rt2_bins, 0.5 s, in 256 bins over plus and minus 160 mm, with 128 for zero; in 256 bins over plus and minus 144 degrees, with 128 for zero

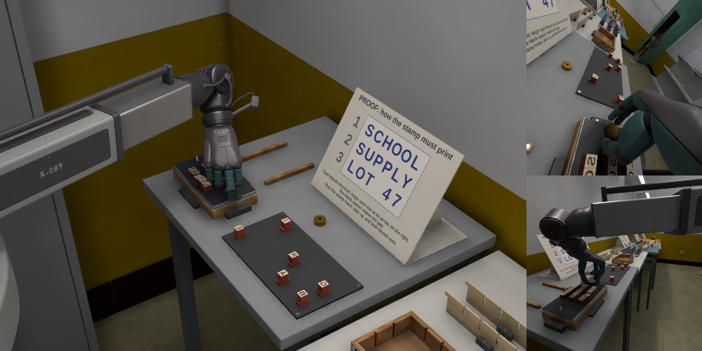R 615 194 53, 0 1 -100, -24 -97 0, 32, tips 15 24 122, 23 71 123, 6 72 123, -8 31 77, -18 32 70. Base. Camera 175 -1033 963, 32 76 -56, 91 -41 -4

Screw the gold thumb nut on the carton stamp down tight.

0 128 129 128 128 127 184 165 128 128 128 128 128 128 128 128 128 128 128 128 128 128 128 128 128 128
